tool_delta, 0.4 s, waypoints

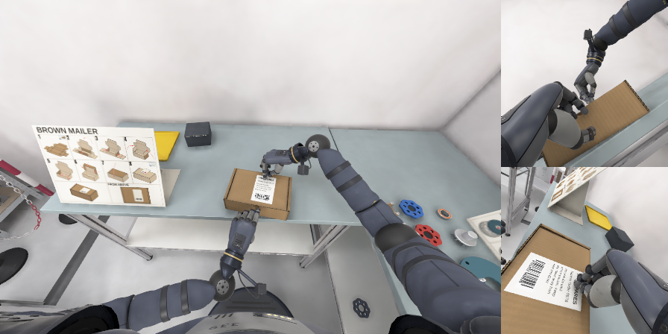R 64 530 416, -21 98 -4, -91 -18 37, 0, tips 15 50 119, 25 49 125, 4 46 121, -13 51 122, -27 53 109. L 22 566 267, 34 47 81, -18 88 -43, 13, tips 15 -27 124, 16 -66 125, 7 -44 74, -10 -40 66, -21 -40 59. Base. Head 1 49. Camera 1468, 0 75 66, 100 0 0

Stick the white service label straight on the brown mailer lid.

R498496509501501500501t498485502i500508503m498509505r500505501l499505501 L502504503500500500500t500499500i500501500m500500500r500500500l500500499 B500500500
